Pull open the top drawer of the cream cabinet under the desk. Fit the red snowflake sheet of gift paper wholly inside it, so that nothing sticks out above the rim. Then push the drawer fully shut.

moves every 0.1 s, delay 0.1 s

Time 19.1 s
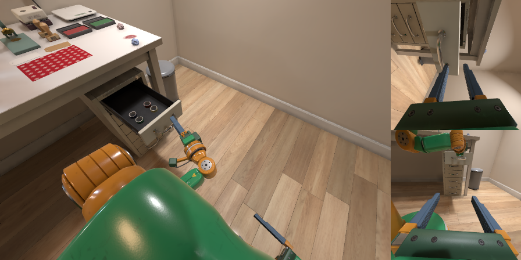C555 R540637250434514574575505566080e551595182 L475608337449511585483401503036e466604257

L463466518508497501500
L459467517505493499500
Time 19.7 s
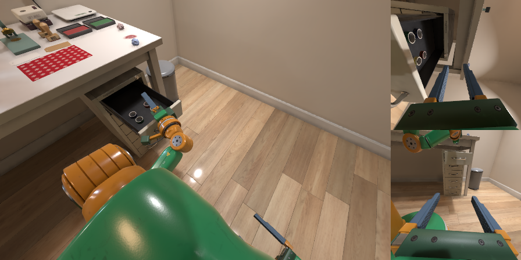C555 R540637250434514574575505566080e551595182 L451587349439504579482402491036e458604264

L455472515499488497500e497496535
L455472515499488498500
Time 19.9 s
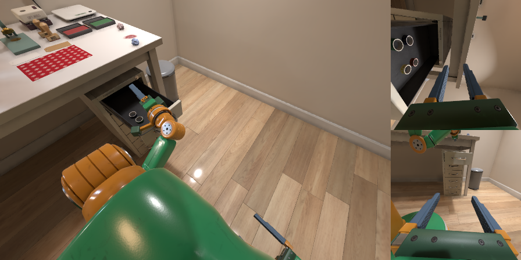C555 R540637250434514574575505566080e551595181 L441580352433505574481402490036e457604270

L456472515498489499500
L456472515497490499500
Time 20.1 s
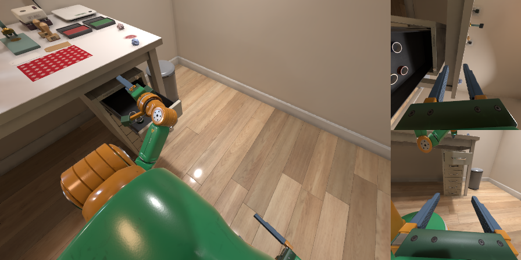C555 R541637250434514574575505566080e551595181 L432575355428506569481403489036e456603277

L455472514497490499500
L455473514496490499500
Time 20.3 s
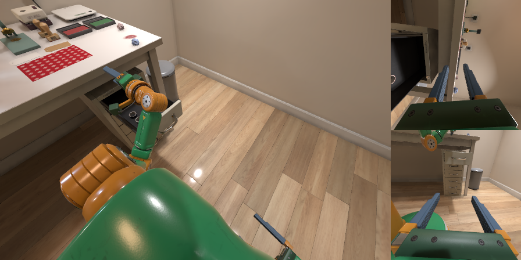C555 R541637250434514574575505566080e551595181 L423568358423509563481402490036e455600285

L455474514494489498500
L454478512492490496500
